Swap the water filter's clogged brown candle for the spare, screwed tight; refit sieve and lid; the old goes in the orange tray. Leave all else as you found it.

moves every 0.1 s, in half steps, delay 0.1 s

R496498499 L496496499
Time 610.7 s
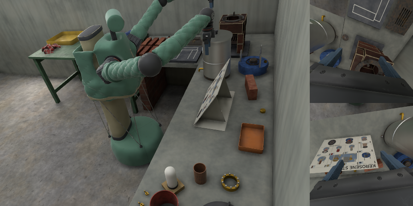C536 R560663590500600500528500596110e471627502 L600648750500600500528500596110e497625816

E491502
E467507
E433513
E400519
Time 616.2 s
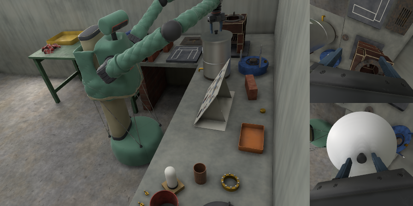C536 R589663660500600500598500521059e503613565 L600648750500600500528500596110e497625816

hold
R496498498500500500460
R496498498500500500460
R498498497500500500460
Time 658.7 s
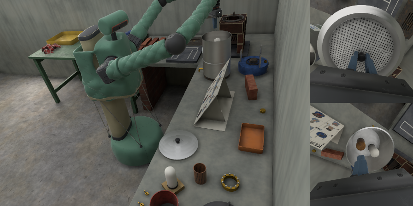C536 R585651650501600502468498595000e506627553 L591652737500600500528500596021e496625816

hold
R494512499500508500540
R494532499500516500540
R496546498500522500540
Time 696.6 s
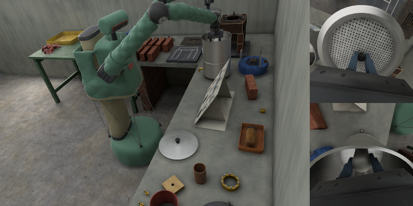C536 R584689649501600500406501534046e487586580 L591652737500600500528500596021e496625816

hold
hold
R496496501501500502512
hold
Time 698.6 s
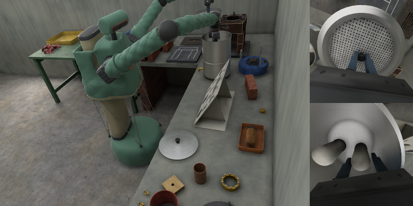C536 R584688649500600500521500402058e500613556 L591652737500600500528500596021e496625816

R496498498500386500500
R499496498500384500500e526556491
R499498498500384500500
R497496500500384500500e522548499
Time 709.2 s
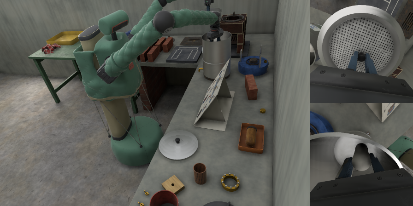C536 R585689650500600500412500453048e494598566 L591652737500600500528500596021e496625816

R493496498500534500500
R493496498500526500500
R493496498500520500500
R496496498500494500500
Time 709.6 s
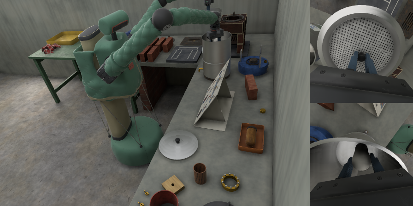C536 R585689650500600500404500472048e493595569 L591652737500600500528500596021e496625816

hold
hold
hold
hold
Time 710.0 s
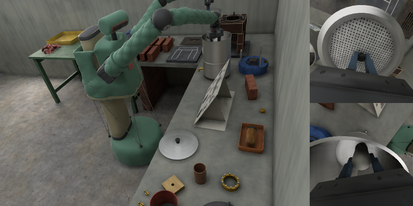C536 R585689650500600500404500470048e493596569 L591652737500600500528500596021e496625816

R496496495502502499500
R496496495502506499500
hold
hold
R496496495500508500500
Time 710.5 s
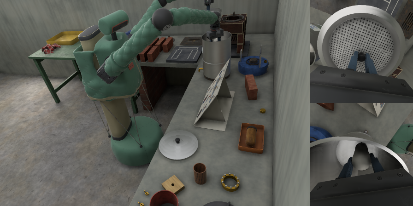C536 R585689650500600500404500472048e493596569 L591652737500600500528500596021e496625816

R496496495500510500500
R496496495500508500500
hold
hold
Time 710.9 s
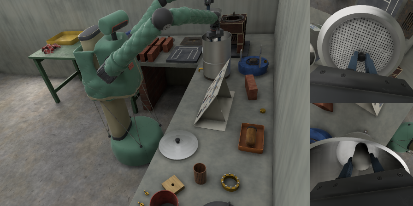C536 R585689650500600500403500475048e493595569 L591652737500600500528500596021e496625816

R496496495500508500500
R496496495500510500500
R496496495502510499500
hold
hold
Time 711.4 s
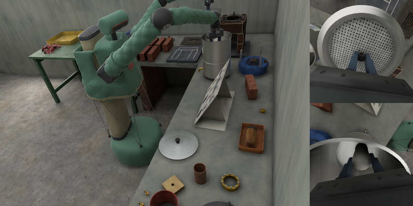C536 R585689650500600500403500478048e493595569 L591652737500600500528500596021e496625816

R496496498500500500500
hold
hold
hold
R496496498500500500512
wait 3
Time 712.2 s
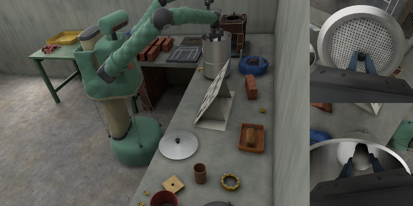C536 R585689650500600500402500478051e493595569 L591652737500600500528500596021e496625816

hold
R499480498499504498500
R498458497
R496428498
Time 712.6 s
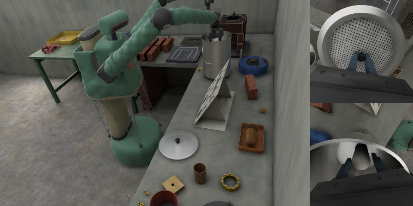C536 R585687650500600500402500479060e492595570 L591652737500600500528500596021e496625816

R495406496
R494404492500496500500
R490414487500490500500
R477440462500484500500
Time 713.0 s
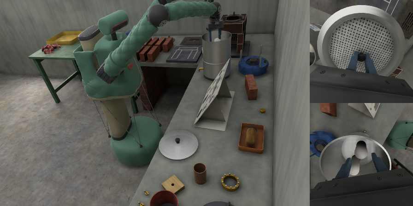C536 R584670649500600500402500479060e488589569 L591652737500600500528500596021e496625816

R463460433500480500500
R450482410501478502500
R443494400500476500500e465504416
R443506400500474500500e462508416
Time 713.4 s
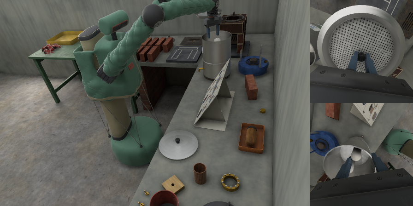C536 R576662635500600500407500464060e477586552 L591652737500600500528500596021e496625816

R443512403500474500500e464514415
R444518405500474500500e467522415
R446520403500474500500e462526416
R445522399498474501500
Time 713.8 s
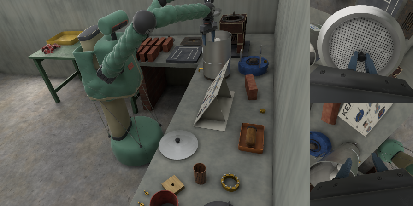C536 R566665617501600500414501449060e469587537 L591652737500600500528500596021e496625816

R444524402498474501500
R444526405500474500500
R444528405500474500500
R447528405500476500500e455538429
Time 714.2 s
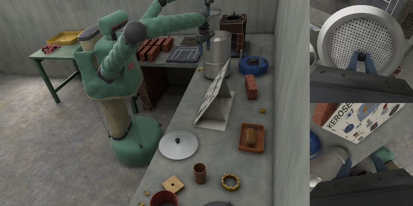C536 R554671594501600500427501431060e454595513 L591652737500600500528500596021e496625816

R445530403498474501500e450540430
R445532406498474501500e450544433
R445534406500474500500e448550434
R448534407500476500500e445552436
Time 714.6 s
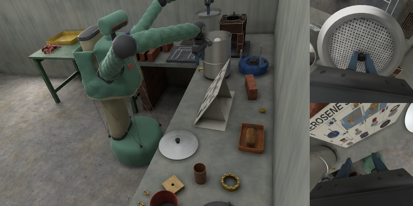C536 R543678574501600500442500419060e440604497 L591652737500600500528500596021e496625816

R448534407500476500500e445554439
R448536407498474501500
R446538408498474501500e445584433
R447538409500474500500e442592436 L497498482
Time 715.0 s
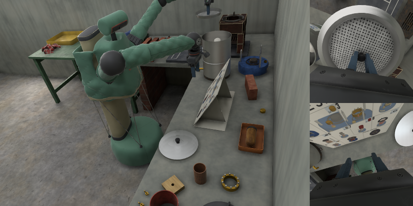C536 R532686554501600500458500409060e425617482 L591652737500600500528500596021e496625817

R447542405500474500500e435580446 L497498460
R448540407500474500500 L495498429
R446544408500474500500 L493500408e541464447
R447544409500474500500e437584462 L494502392e545458437
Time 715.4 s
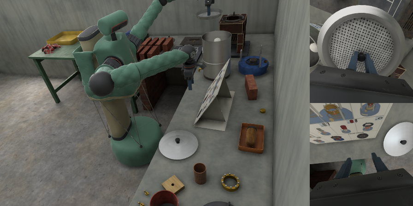C536 R523694537501600500474500403060e413630474 L591652730500600501528500596021e499623813

R449544408498476501500e435588466 L493502388e546456431
R448546407498476501500e434578475 L495506386e548460427
R450546413500474500500e434560482 L495506389e547464425
R447548412500474500500 L495508389e549466421
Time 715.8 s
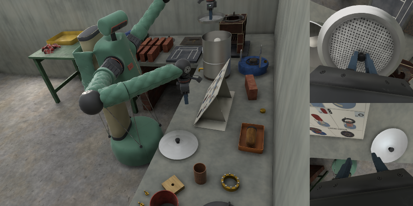C536 R513704518500600500492500400060e397647466 L590654707500600501528499596021e506614801

R450548413500474500500 L493510390e549470419
R452550416499474498500 L494512392e548474417
R453552417497476500500e445564496 L496516394e545476414
R453552420498478501500 L496518398e544482415
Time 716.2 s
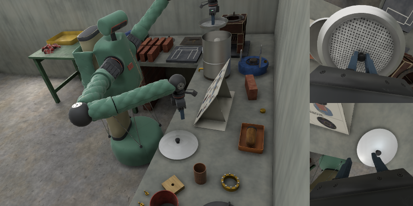C536 R501717497501600501514500401060e377664464 L589657680500600501528499596021e517606781

R458548427498482501500 L498522407e543490421
R468538447499486498500 L496528431e536498438
R475528464499492498500 L496532458e529504456
R484514479 L497524482e520508473
